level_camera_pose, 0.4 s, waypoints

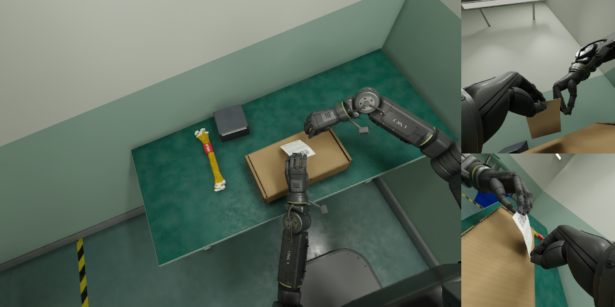R 152 857 417, -32 94 -5, -93 -33 -15, 0, tips 12 35 104, 18 43 106, 3 41 105, -10 42 102, -23 44 92. L 115 830 325, 23 28 93, 19 93 -33, 0, tips 13 -33 104, 18 -42 105, 3 -44 106, -10 -52 101, -23 -53 91. Base. Camera 1002, -13 91 39, 99 14 0
R538714354468594495407467485000t500500500i500500500m500500500r500500500l500500500 L529708331523528593519593467000t500500500i500500500m500500500r500500500l500500500 B500500500

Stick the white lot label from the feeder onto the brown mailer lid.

R536715353t500503499i499497499m500499500 L528709331523527594521592468000t501492498i499507497m501503499
